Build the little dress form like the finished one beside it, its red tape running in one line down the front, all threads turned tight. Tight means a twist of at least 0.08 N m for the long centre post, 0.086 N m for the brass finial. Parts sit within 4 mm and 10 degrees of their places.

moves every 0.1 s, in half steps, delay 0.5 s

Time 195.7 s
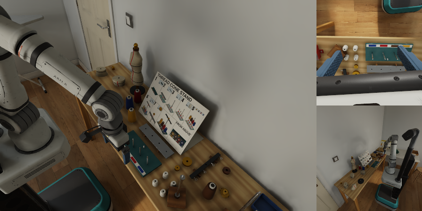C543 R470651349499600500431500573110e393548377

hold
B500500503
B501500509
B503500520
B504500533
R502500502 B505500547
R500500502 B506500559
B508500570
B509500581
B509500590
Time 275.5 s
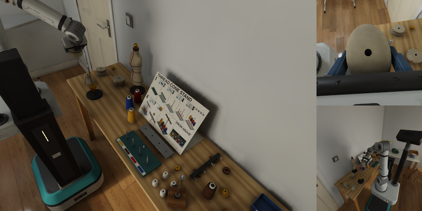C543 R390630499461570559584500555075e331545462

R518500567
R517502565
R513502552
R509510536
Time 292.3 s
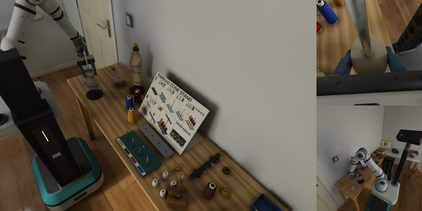C543 R399685513533571437412500453062e352563511

hold
hold
R497494504
R492484513
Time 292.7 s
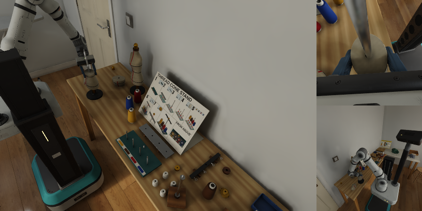C543 R399685513533571437412500453070e352563511

R483466530
R477448547
R474440555500496500522
R478444555500492500500
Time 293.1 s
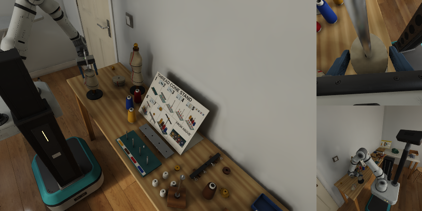C543 R399685513533571437412500453077e352563510

R486458553498484500500
R500476557498474500500
R514494559496468497500
R526510556495464495500
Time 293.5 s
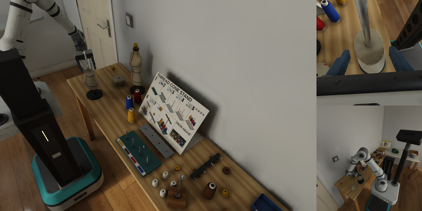C543 R395675522534571438412500452077e345560509

R537526554495462495500
R543540549495462495500
R548552541497464495500
R554564534499462496500
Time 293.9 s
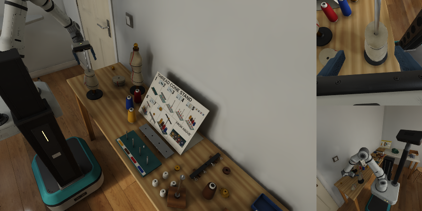C543 R394669534545569444422500438099e341559510

R557572525502462498500
R558574517502462502500
R557574508503462507500
R556574504503464507500
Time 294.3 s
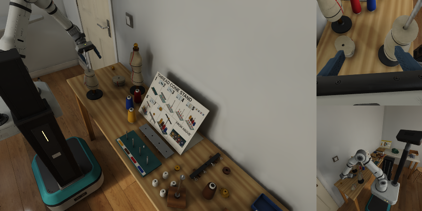C543 R403677545561565456442499419099e343565518

R553568500503468507500
R547560497503472507500
R537546495503478507500
R525530496501488504500
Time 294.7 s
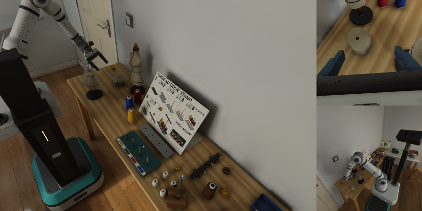C543 R415693549570567475467499406099e351572523

R514514498
R506504499500498500500
hold
hold
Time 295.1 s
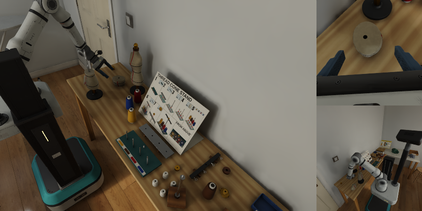C543 R425706549570571490487500401099e362579524

hold
R510510499
R522522499
R537536497
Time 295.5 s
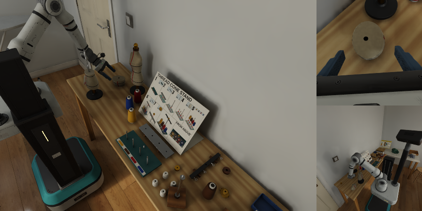C543 R427707549570571492489500401099e364580524

R547546495
R545544495
R537534497
R524522500
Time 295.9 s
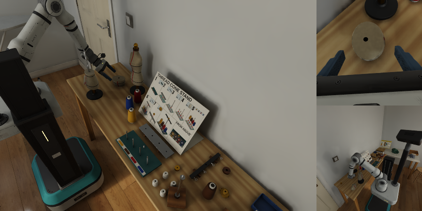C543 R429710549570571492489500401099e366582524

R516516498
hold
hold
R500500500
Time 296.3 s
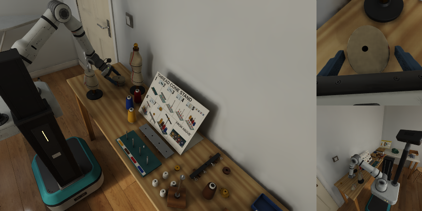C543 R438719548570571492489500401099e374590526

R500500500
R500500500500500500473
hold
hold
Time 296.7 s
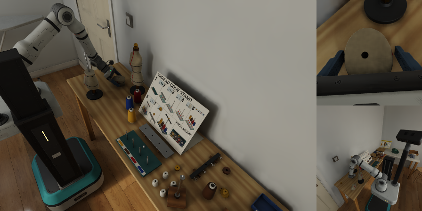C543 R441721548570571492489500401099e375593526

hold
hold
hold
hold
hold
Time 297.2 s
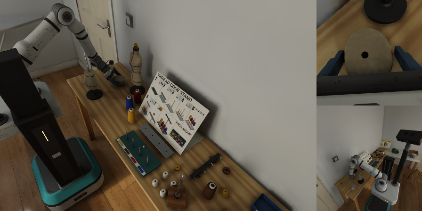C543 R441721548570571492489500401090e376593526

hold
R500486500
R500468500
R498442498500502500500
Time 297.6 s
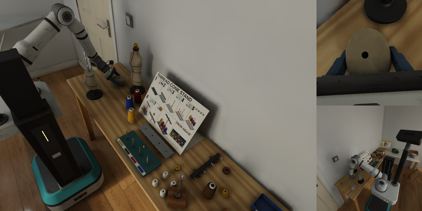C543 R441721548570571492489500401076e376593526

R494420497500506500500
R488404496500514500500
R481398491500520500500
R473396488500522500500
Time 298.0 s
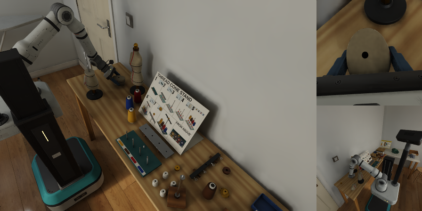C543 R441718548570571492489500401075e374590525

R470398487500524500500
R464400485500528500500
R460400484500528500500
R456400483498528500500
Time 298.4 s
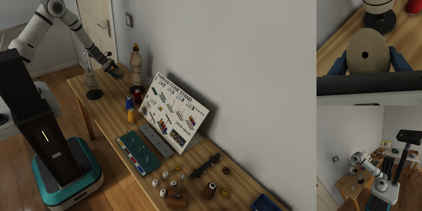C543 R438698546569571486480500402075e366577518

R454402481498528500500
R452404481500528500500
R450406481500528500500
R448406480498526500500
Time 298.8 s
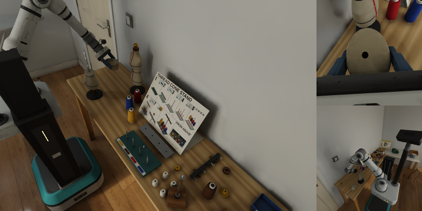C543 R431677543565571474462500407075e355564510

R448406480498526500500
R446406480500526500500
R446410480500528500500
R454424483498528500500
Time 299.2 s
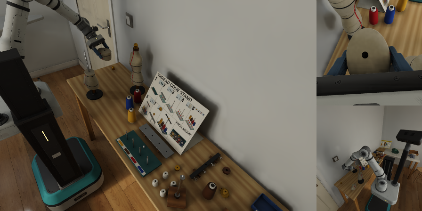C543 R420656539558571461444500417075e345556502

R465442489498524500500
R481466493498518500500
R490484497500512500500
hold
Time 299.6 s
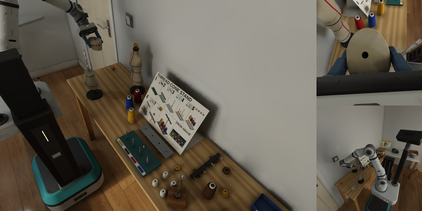C543 R409636535550571451430500429075e337551493

R500498500
R500498500498502500500
hold
hold
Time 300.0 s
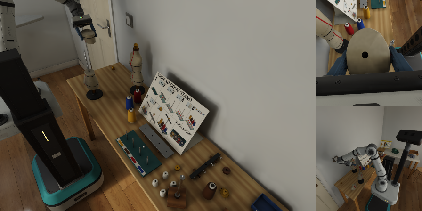C543 R403628533543571444421500439075e335550492

R496500485
R493500467
R488500442
R485500425
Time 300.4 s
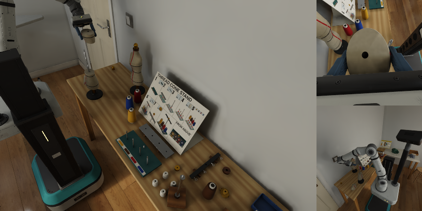C543 R403628533542571443420499441075e336550492

R484500429
R486500441
R490508460500500500500
R494518475
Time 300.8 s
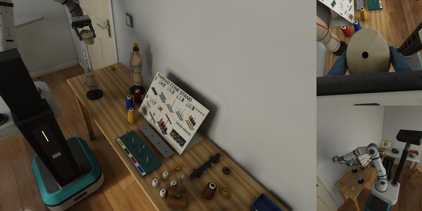C543 R402628527542571443420499440075e333548487

R498526488
R500530498
R500528500
R498522500
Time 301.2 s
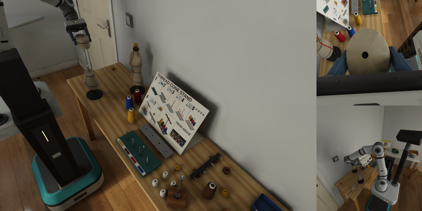C543 R399629514542571443420500440075e328546477

R498512500
hold
hold
R500500500
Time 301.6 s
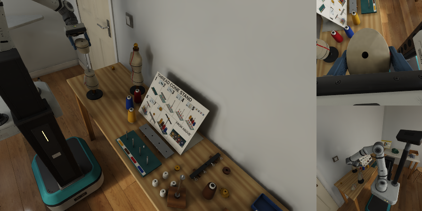C543 R399635512542571443420500440075e329546478

R500502500
R500510500
R500524500
R500548500
R500568500
